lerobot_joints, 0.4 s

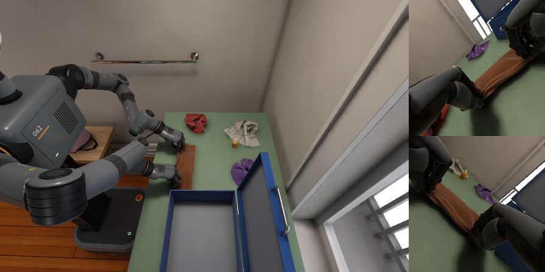R joints 98 41 -112 115 -146 61 -65, 488 -26 34, 15 1 -99, 98 12 15, 0, tips 17 45 120, 24 56 124, 6 55 124, -13 51 121. L joints 12 55 -50 128 2 -64 65, 492 140 35, 15 -2 -99, -98 12 -15, 0, tips 15 -37 125, 24 -49 124, 6 -49 126, -13 -48 121. Torso joints 617. Base. Camera 666 -450 825, -5 65 -76, 100 5 -2
{"right_j1.pos": 98.4, "right_j2.pos": 41.2, "right_j3.pos": -112.4, "right_j4.pos": 115.3, "right_j5.pos": -145.5, "right_j6.pos": 60.6, "right_j7.pos": -65.3, "right_grip.pos": 0, "right_thumb_x.pos": 16.8, "right_thumb_y.pos": 45.1, "right_thumb_z.pos": 120.1, "right_index_x.pos": 24.3, "right_index_y.pos": 56.3, "right_index_z.pos": 123.9, "right_middle_x.pos": 5.6, "right_middle_y.pos": 54.7, "right_middle_z.pos": 123.8, "right_ring_x.pos": -12.9, "right_ring_y.pos": 51.1, "right_ring_z.pos": 121.3, "left_j1.pos": 12.0, "left_j2.pos": 54.7, "left_j3.pos": -49.8, "left_j4.pos": 128.4, "left_j5.pos": 1.6, "left_j6.pos": -64.4, "left_j7.pos": 65.0, "left_grip.pos": 0, "left_thumb_x.pos": 15.5, "left_thumb_y.pos": -36.7, "left_thumb_z.pos": 125.3, "left_index_x.pos": 23.6, "left_index_y.pos": -49.1, "left_index_z.pos": 124.4, "left_middle_x.pos": 5.6, "left_middle_y.pos": -49.4, "left_middle_z.pos": 125.9, "left_ring_x.pos": -12.6, "left_ring_y.pos": -47.8, "left_ring_z.pos": 121.3, "t1.pos": 617.4, "forward.pos": 0.0, "left.pos": 0.0, "turn_left.pos": 0.0}

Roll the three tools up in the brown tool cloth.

{"right_j1.pos": 99.6, "right_j2.pos": 41.8, "right_j3.pos": -112.8, "right_j4.pos": 109.9, "right_j5.pos": -132.4, "right_j6.pos": 52.5, "right_j7.pos": -75.4, "right_grip.pos": 0, "right_thumb_x.pos": 19.5, "right_thumb_y.pos": 59.3, "right_thumb_z.pos": 113.7, "right_index_x.pos": 23.4, "right_index_y.pos": 42.3, "right_index_z.pos": 118.9, "right_middle_x.pos": 5.6, "right_middle_y.pos": 49.4, "right_middle_z.pos": 121.4, "right_ring_x.pos": -13.2, "right_ring_y.pos": 52.0, "right_ring_z.pos": 121.3, "left_j1.pos": 16.8, "left_j2.pos": 53.5, "left_j3.pos": -49.6, "left_j4.pos": 127.1, "left_j5.pos": 13.7, "left_j6.pos": -70.8, "left_j7.pos": 61.3, "left_grip.pos": 0, "left_thumb_x.pos": 18.5, "left_thumb_y.pos": -56.8, "left_thumb_z.pos": 119.0, "left_index_x.pos": 22.7, "left_index_y.pos": -40.5, "left_index_z.pos": 121.3, "left_middle_x.pos": 5.6, "left_middle_y.pos": -43.5, "left_middle_z.pos": 122.9, "left_ring_x.pos": -12.6, "left_ring_y.pos": -48.1, "left_ring_z.pos": 121.3, "t1.pos": 617.4, "forward.pos": -0.1, "left.pos": 0.0, "turn_left.pos": 0.0}
